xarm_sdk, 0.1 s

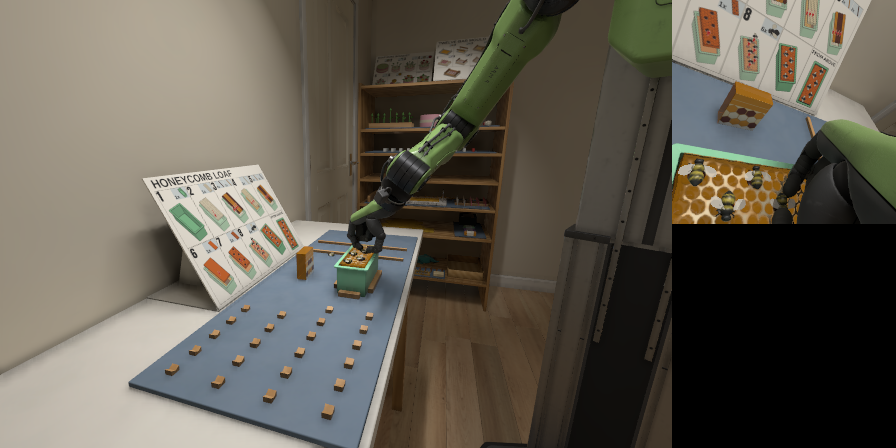R 238 -449 77, -5 -1 -100, 1 -100 1, 5, tips 18 32 107, 18 60 108, 7 44 68, -10 41 61. Base. Camera 761 38 330, -64 -73 -25, -75 66 -1
arm.set_servo_cartesian([237.8, -449.4, 77.5, 179.6, 2.7, 0.7])
arm.set_gripper_position(45)
arm.move_thumb(17.5, 31.8, 106.5)
arm.move_index(18.0, 60.2, 108.1)
arm.move_middle(6.5, 43.6, 68.4)
arm.move_ring(-9.9, 41.4, 61.1)
base.move(0.0, 0.0, 0.0)

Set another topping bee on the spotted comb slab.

arm.set_servo_cartesian([237.7, -449.6, 77.1, 179.5, 2.7, 0.7])
arm.set_gripper_position(22)
arm.move_thumb(18.5, 32.8, 105.5)
arm.move_index(18.3, 57.7, 107.1)
arm.move_middle(6.5, 43.7, 68.4)
arm.move_ring(-9.9, 41.5, 61.1)
base.move(-0.2, 0.0, 0.0)
